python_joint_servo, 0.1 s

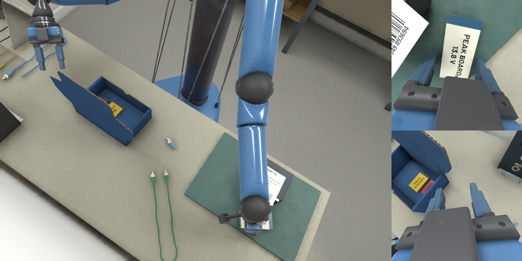R joints 19 3 102 48 -84 -65, 543 -201 970, 49 61 -62, 77 -64 -1, 50. L joints 41 41 36 -16 -76 90, 471 631 845, -16 21 -97, 79 61 0, 75. Torso joints 757. Base. Camera 758 468 1754, -41 -18 -89, -62 77 13
right.servo_j([0.332, 0.053, 1.782, 0.834, -1.474, -1.134])
right.gripper.move(0.050)
left.servo_j([0.714, 0.710, 0.629, -0.272, -1.334, 1.576])
left.gripper.move(0.075)
torso.move(0.757)
base.move(0.000, 0.000, 0.000)

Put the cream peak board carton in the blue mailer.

left.servo_j([0.714, 0.710, 0.628, -0.272, -1.334, 1.575])
left.gripper.move(0.068)
